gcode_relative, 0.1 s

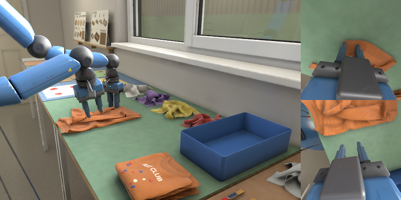R 417 -135 881, 20 24 -95, 98 -3 20, 39. L 605 106 796, 1 1 -100, 46 -89 0, 28. Base. Camera 140 -965 1209, 51 80 -32, 84 -54 0

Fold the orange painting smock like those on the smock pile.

T2 G91 G1 X0.3 Y-0.7 Z0.2 A-0.2 B0.0 C0.0 S18.3
